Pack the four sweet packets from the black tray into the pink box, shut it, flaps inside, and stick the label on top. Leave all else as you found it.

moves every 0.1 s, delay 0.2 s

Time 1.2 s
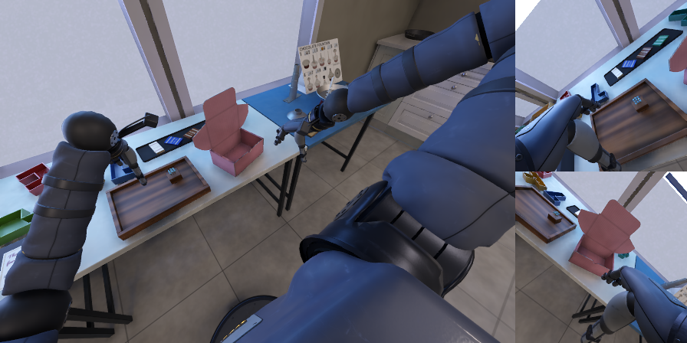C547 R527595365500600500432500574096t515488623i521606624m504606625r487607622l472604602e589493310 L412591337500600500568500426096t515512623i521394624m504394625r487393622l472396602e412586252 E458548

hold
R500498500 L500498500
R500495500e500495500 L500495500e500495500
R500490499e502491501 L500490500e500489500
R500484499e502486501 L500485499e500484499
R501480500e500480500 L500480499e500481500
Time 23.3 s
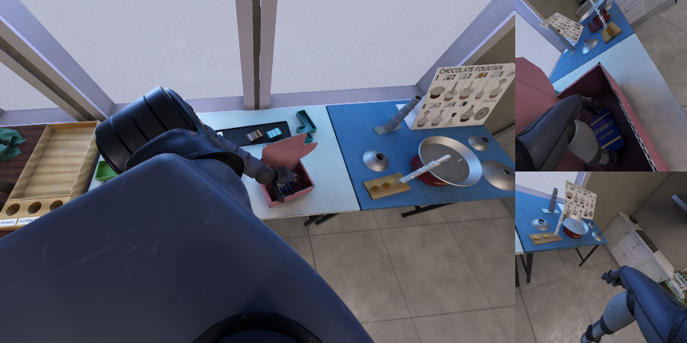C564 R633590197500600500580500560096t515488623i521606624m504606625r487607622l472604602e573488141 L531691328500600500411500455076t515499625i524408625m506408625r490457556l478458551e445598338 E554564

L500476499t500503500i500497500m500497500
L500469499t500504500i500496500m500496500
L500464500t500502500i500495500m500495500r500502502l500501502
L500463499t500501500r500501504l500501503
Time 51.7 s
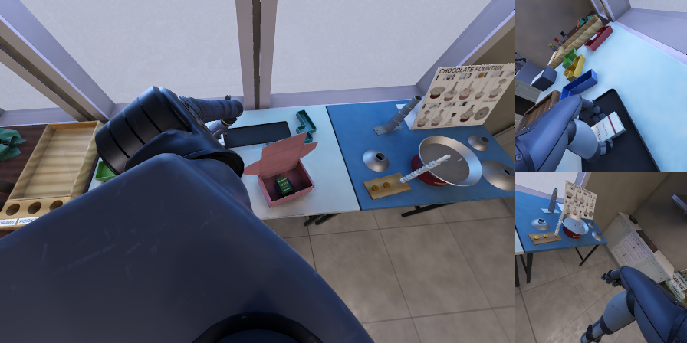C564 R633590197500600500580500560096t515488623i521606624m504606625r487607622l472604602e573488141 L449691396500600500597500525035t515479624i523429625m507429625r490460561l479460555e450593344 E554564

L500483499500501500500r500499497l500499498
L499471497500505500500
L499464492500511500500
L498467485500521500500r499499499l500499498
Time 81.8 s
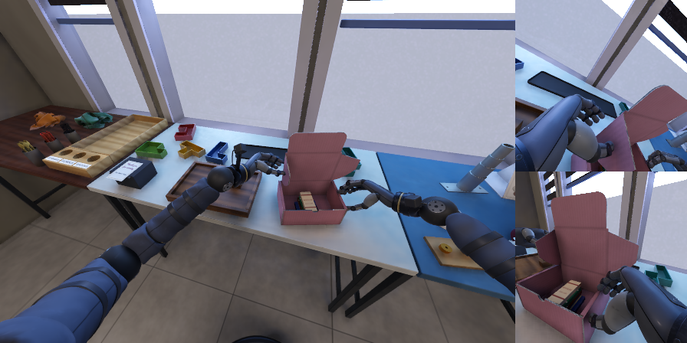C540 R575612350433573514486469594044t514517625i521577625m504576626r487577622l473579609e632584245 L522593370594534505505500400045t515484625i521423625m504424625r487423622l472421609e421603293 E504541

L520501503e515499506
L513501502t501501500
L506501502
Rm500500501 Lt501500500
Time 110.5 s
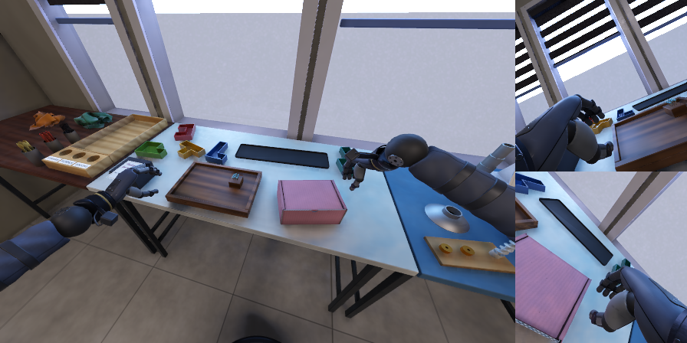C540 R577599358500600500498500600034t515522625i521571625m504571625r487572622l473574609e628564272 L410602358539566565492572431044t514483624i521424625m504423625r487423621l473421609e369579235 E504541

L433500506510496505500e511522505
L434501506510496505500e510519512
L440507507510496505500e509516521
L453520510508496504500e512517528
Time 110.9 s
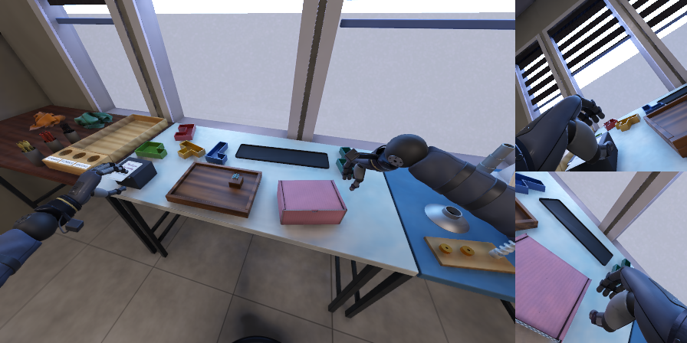C540 R577599358500600500498500600034t515522625i521571625m504571625r487572622l473574609e628564272 L380602360530558576489581443044t514483624i521424625m504423625r487423621l473421609e373588233 E504541

L471528510505497502500e513516528
L488526508502499501500e511513520
L498517505e507508511
L501508502
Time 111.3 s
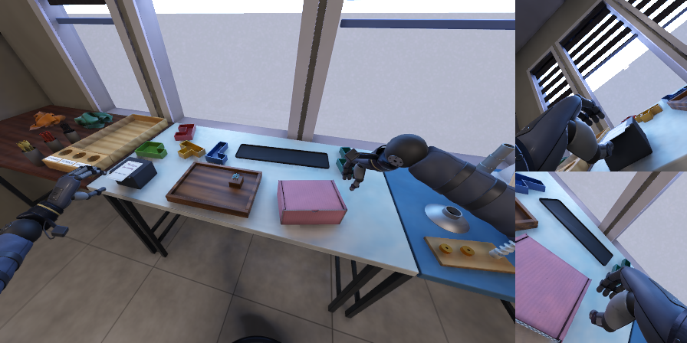C540 R577599358500600500498500600034t515522625i521571625m504571625r487572622l473574609e628565271 L359610364523549584487587452044t514483624i521424625m504423625r487423621l473421609e379596246 E504541

hold
hold
hold
hold
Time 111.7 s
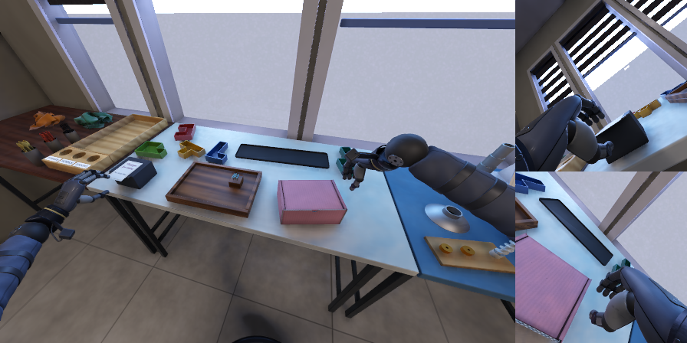C540 R577599358500600500498500600034t515522625i521571625m504571625r487572622l473574609e628564272 L359613365523550584487587452044t514483624i521424625m504423625r487423621l473421609e379597247 E504541

hold
R500499499
R499499499
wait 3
L501500505t501495500i500504500m500505500r500504500l500506500
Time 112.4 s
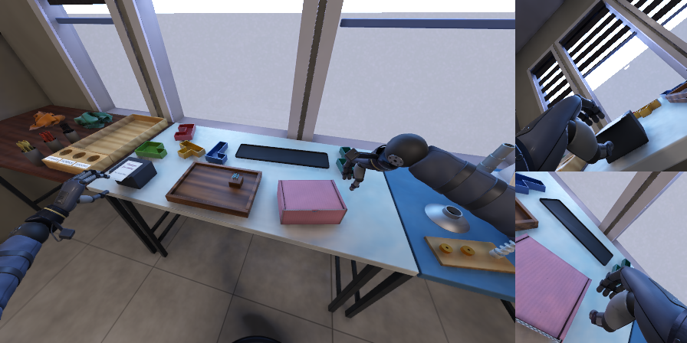C540 R576598358500600500498500600034t515522625i521571625m504571625r487572622l473574609e628564272 L359613365523550584487587452044t514483624i521424625m504423625r487423621l473421609e379597247 E504541

L503501511
L504501515i500504500m500505500r500504500l500506500
L505501516t500497500i500504500m500505500r500504500l500506500
L504501514t500497500m500505500r500504500l500506500
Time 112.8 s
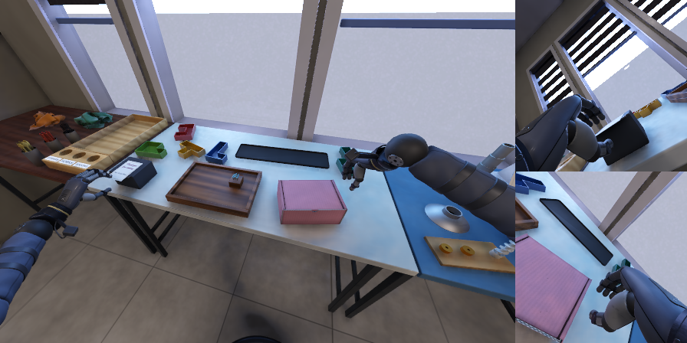C540 R576598358500600500498500600034t515522625i521571625m504571625r487572622l473574609e628564272 L360613369523550584487587452035t515478624i521427625m504428625r487427621l473426609e380597251 E504541

L504501512i500504500m500505500r500504500l500505500
L502501507t500497500i500503500m500505500r500504500l500505500
Lt500497500i500504500m500505500r500504500l500504500
L500500500t500497500i500503500m500505500r500504500l500504500
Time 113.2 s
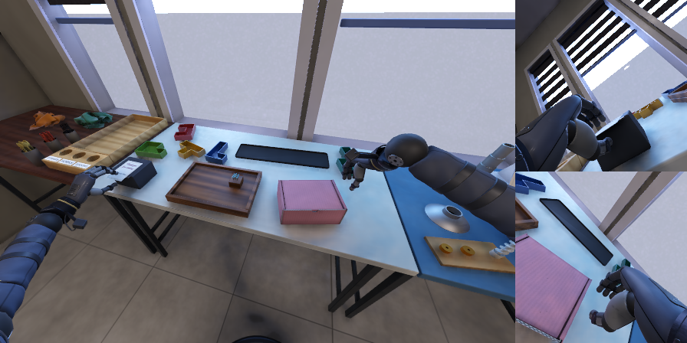C540 R576599358500600500498500600034t515522625i521571625m504571625r487572622l473574609e628564272 L361614374523550584487587452027t515475624i521432625m504434625r487432621l473433609e382597257 E504541

Lt500497500i500504500m500505500r500504500l500504500
Lt500496500i500504500m500505500r500504500l500504500
Lm500505500r500504500l500504500
Lt500496500i500504500m500505500r500504500l500504500
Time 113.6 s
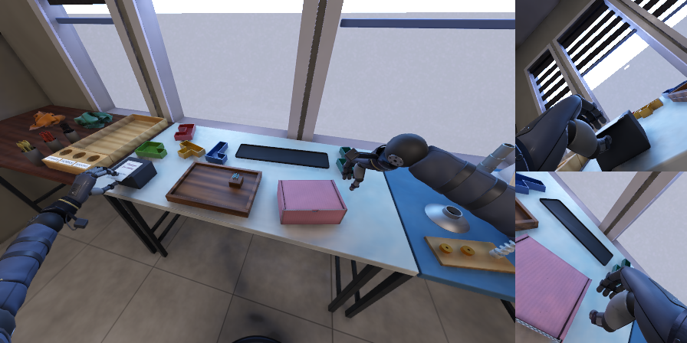C540 R576598358500600500498500600034t515522625i521571625m504571625r487572622l473574609e628564272 L361614374523550584487587452020t515472624i521436625m504440625r487436621l473438609e382597257 E504541

Lt500496500i500504500m500505500r500504500l500504500
Lt500496500m500505500r500504500l500504500
Lt500496500i500504500m500500499r500504500l500504500
L500500500t500496500i500504500m500500499r500504500l500504500
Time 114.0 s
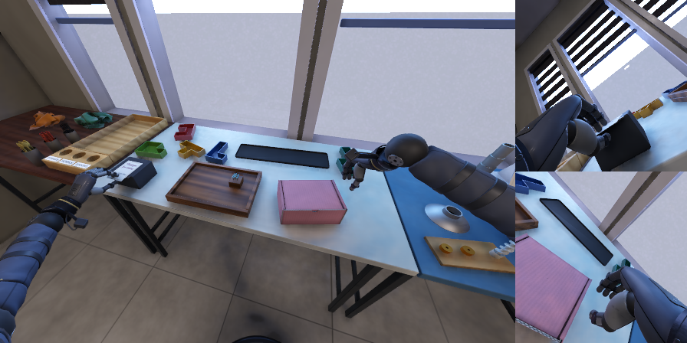C540 R576598358500600500498500600034t515522625i521571625m504571625r487572622l473574609e628564272 L361614374523549584487587452009t515467624i521441625m504446626r487442621l473443609e382597257 E504541

Lt499496500i500504500r500504500
Lt499496500i500504500r500504500
Lt500496500i500504500r500504500
L500496500t500495500i500502500
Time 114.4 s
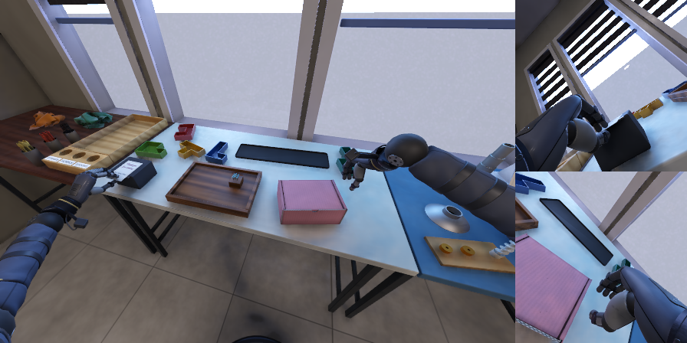C540 R576599358500600500498500600034t515522625i521571625m504571625r487572622l473574609e628564272 L361614374523550584487587452003t515463624i521445625m504445625r487447621l473447609e382597257 E504541

L500491501t501497499r500503500l500501500
L501487501t501493497i500503498m500502499r500501500
L501486501t501490496i500505498m500503499r501502499
L500483500r501503499
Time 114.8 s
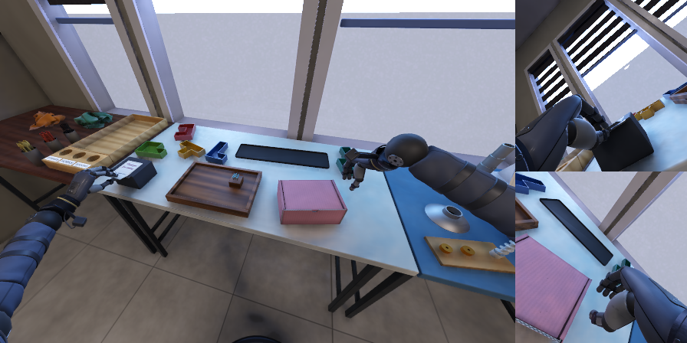C540 R576598358500600500498500600034t515522625i521571625m504571625r487572622l473574609e628564272 L361611375523550584487587452000t515461624i521447625m504445625r487449622l473448609e381596256 E504541

L500482500i500505498r500501499l500501500
L500480500i500506498m501503499
L500478500
L500476498
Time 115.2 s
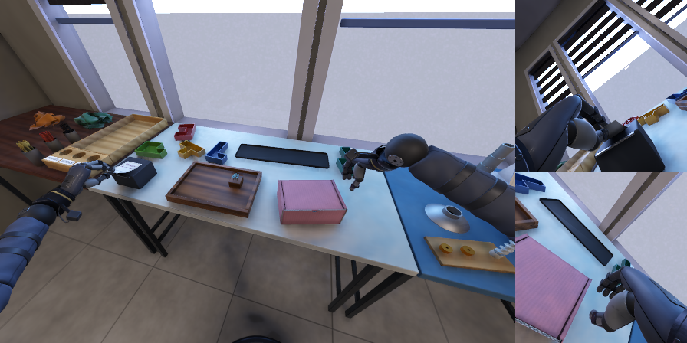C540 R576598358500600500498500600034t515522625i521571625m504571625r487572622l473574609e628564272 L361603375523550584487587452000t515459623i521447625m504446625r488451621l473449609e378593254 E504541

L499473497
L506473495500502500500
L519476493500504500500
L535483493500507500500
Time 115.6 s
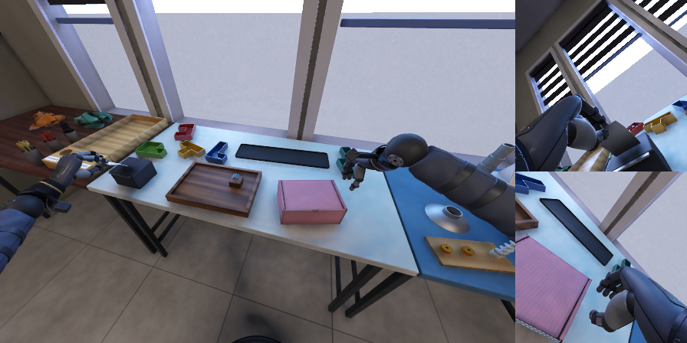C540 R576598358500600500498500600034t515522625i521571625m504571625r487572622l473574609e628564272 L362592374524550583486587452000t515459623i521448625m505447625r487450621l473449609e374587250 E504541

L549492493500511500500
L557498494500513500500e502505495
L560499494500513500500
L560499494500512500500
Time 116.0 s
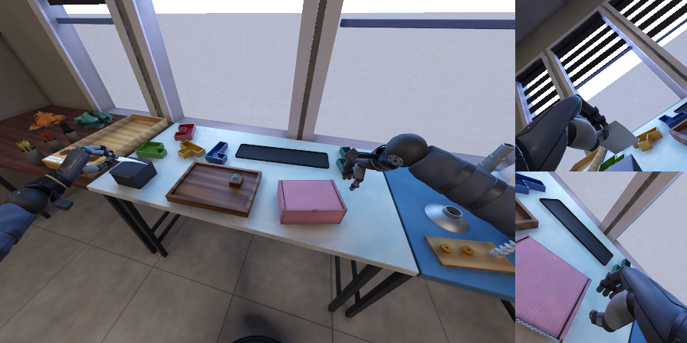C540 R576598358500600500498500600034t515522625i521571625m504571625r487572622l473574609e628564272 L382587371535550579479587454000t515459623i521448625m505447625r487450621l473449609e372586246 E504541

L559499494500512500500
L559499494500513500500
L559499494500513500500
L559499494500513499500
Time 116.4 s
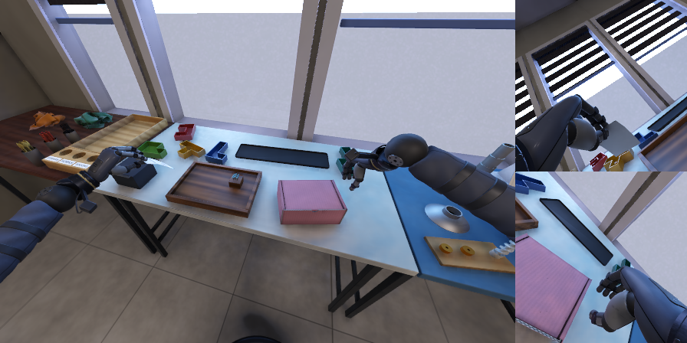C540 R576599358500600500498500600034t515522625i521571625m504571625r487572622l473574609e628564272 L405587369547550572472587458000t515459623i521448625m505447625r487450621l473449609e373587247 E504541

L560499494500513499500
L560499494500513500500
L559498494500512500500e511508521
L559498494500512500500
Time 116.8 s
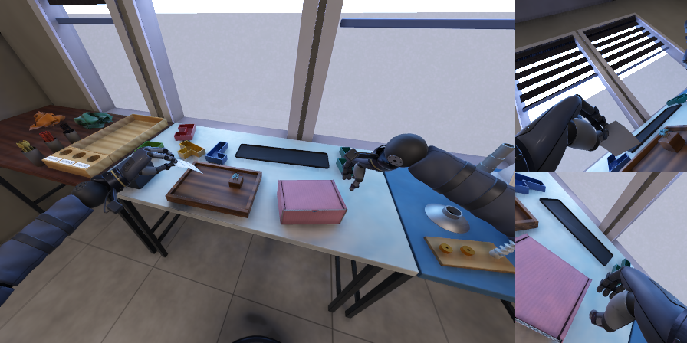C540 R576599358500600500498500600034t515522625i521571625m504571625r487572622l473574609e628564272 L436587366562550560464587465000t515459623i521448625m505447625r487450621l473449609e376589255 E504541

L560499494500513500500
L559499495500513500500
L559499495500512500500
L559499495500512500500
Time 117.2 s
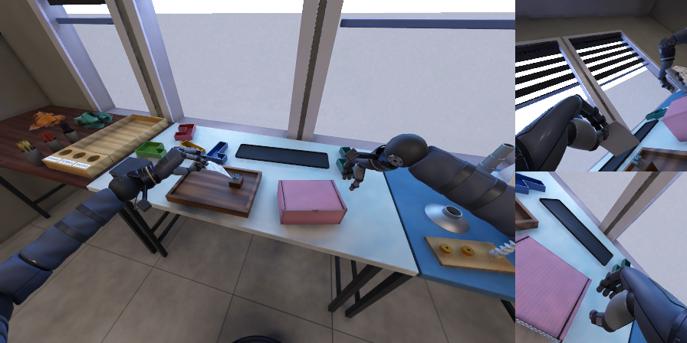C540 R576599358500600500498500600034t515522625i521571625m504571625r487572622l473574609e628564272 L462586363572550548458587472000t515459623i521448625m505447625r487450621l473449609e382592266 E504541

L560498494500512500500
L560499494500512500500
L559499495500512500500t502492498m500504498e533507531
L559499495500513500500
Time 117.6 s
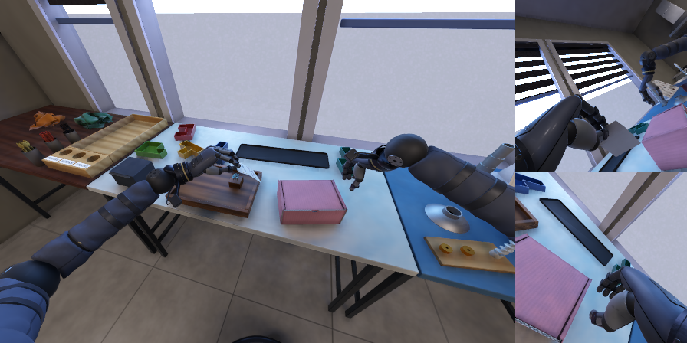C540 R576599358500600500498500600034t515522625i521571625m504571625r487572622l473574609e628564272 L489586361580550534454586480000t515459623i521448625m505447625r487450621l473449609e392594280 E504541

L560499495500513500500
L560498495500512500500
L560498494500512500500i499507497l500501500
L557499494500511500500
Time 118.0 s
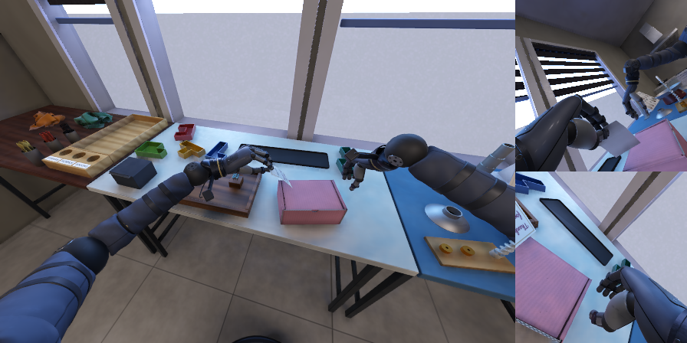C540 R576599358500600500498500600034t515522625i521571625m504571625r487572622l473574609e628564272 L515586358585550517451586490000t516459624i521447625m505447625r487450621l473449609e409595294 E504541

L552499495500510500500
L540499497501508500500
L527499498501505499500
L514500498500503499500
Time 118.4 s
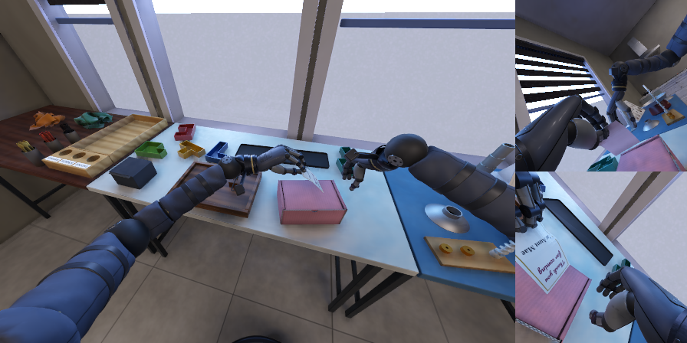C540 R576599358500600500498500600034t515522625i521571625m504571625r487572622l473574609e628564272 L538585356586550504450586498000t516459624i521448625m505447625r487450621l473450609e428593303 E504541

L505499499
hold
hold
L500502500
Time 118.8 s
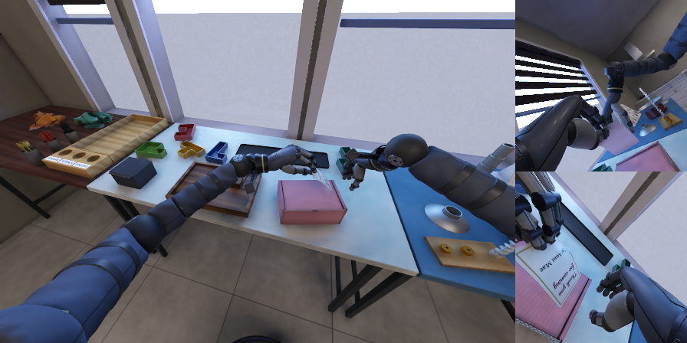C540 R576599358500600500498500600034t515522625i521571625m504571625r487572622l473574609e628564272 L542585356587549502451587499000t516459624i521448625m505447625r487450621l473450609e432593304 E504541

L500508500
L500514500
L499518500500499502500
R499500500 L498519499500499503500
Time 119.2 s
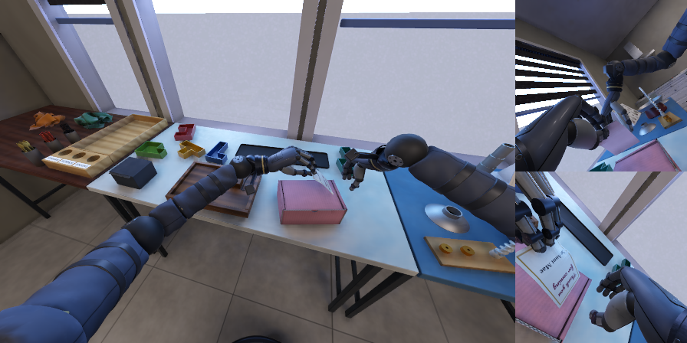C540 R576599358500600500498500600034t515522625i521571625m504571625r487572622l473574609e628564272 L542588356587549502451587499000t516459624i521448625m505447625r487450621l473450609e432595303 E504541

R493502499 L496517499500500504500
R485505499 L495515500500500505500
R476508500 L494513500500500505500
R470510500e489505515 L494512500500500506500
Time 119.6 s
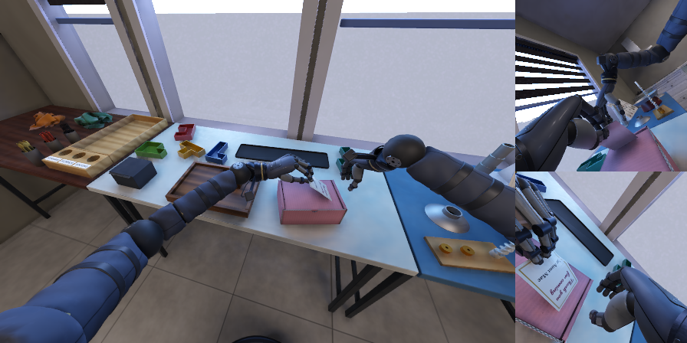C540 R573600357500600500498500600034t515522625i521571625m504571625r487572622l473574609e627565273 L540596356584555503445584499000t516459624i521448625m505447625r487450621l473450609e431595302 E504541

R469511500500499500500e488504516 L494511500500500507500
R472511499 L495510500500500507500
R479513499 L495509500499500507500
R485514499 L495508500500500506500
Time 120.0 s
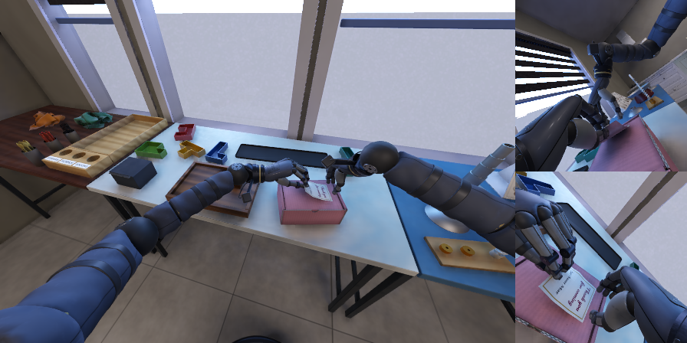C540 R561604357500600500497500600034t515522625i521571625m504571625r487572622l473574609e622568279 L538601356578562503438578498000t516459624i521448625m505447625r487450621l473450609e428593303 E504541

R492514500
R498512500 L499502500500500501500
hold
R500507499i500502501 L500500500i499506498m500504498
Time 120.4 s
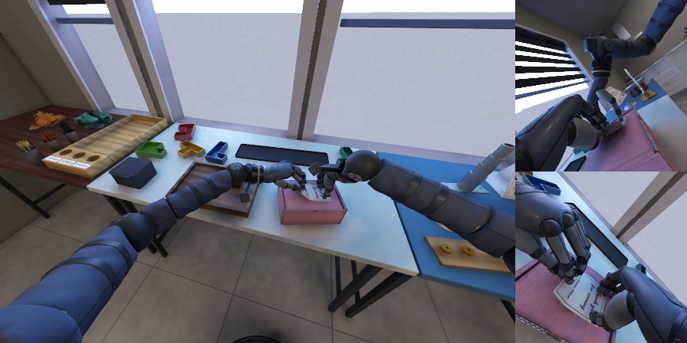C540 R557609357500600501497499600033t515522625i521570625m504571625r487572622l473574609e620571281 L536604356575566502434575498000t516459624i521448625m505447625r487450621l473450609e427591304 E504541

Rm500500501
hold
Ri500503501
Rm501501501
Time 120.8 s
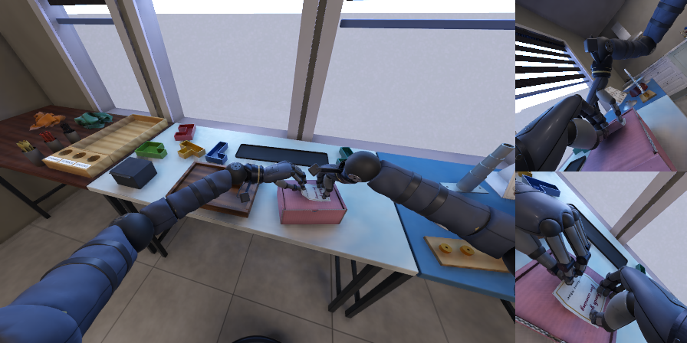C540 R556609358500600502497498600033t515522625i521569625m504571625r487572622l473574609e620571281 L536604356575567502434575498000t516459624i521448625m504447625r487450621l473450609e427591304 E504541

Ri501504501
hold
Ri501505501
L500501502
hold
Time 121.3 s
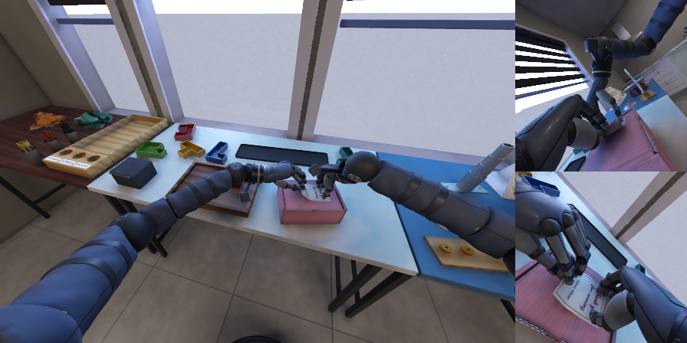C540 R556609358500600502497498600033t515522625i521569625m504571625r487572622l473574609e620571281 L536604356575567502434575498000t516459624i521448625m504447625r487450621l473450609e426591304 E504541

Ri500506501
L500500501t501496499i500503499m500502499
Rm499501501 Lt499500500i500501500m500501500
Ri500506501 L500500501t500502500i500498500m500498500r500498500l500498500
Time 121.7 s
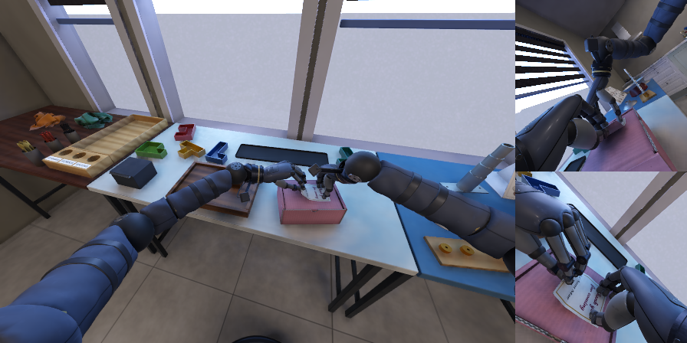C540 R556609358500600502497498600033t515522625i521570625m504571625r487572622l473574609e620571281 L536604356575566502434575498000t516459624i521448625m504447625r487450621l473450609e427591304 E504541

Lt500503500i500497500m500497500r500497500l500497500
Ri500507501 L499501501500500503500t500504500i500496500m500495500r500495500l500495500
Ri501507501 L498502501500500506500t500507500i500493500m500494500r500491500l500492500
L496503501499500509500t500507500i500494500m500495500r500491501
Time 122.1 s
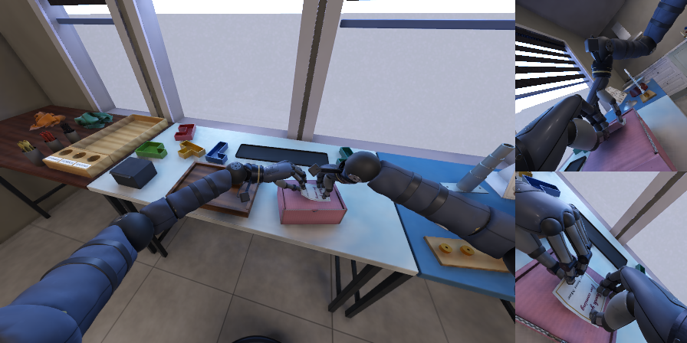C540 R556609358500600502497498600033t515522625i521570625m504571625r487572622l473574609e620571281 L536604356574568502432574498003t516462624i521445625m504444625r487447621l473447609e426590305 E504541

L494502501499500510500t500506500l500493500e494483507
L492500501500500510500t500505500l499494500e493482507
L491499501500500510500i500499500e493481507
L491500501500500509500e494483506
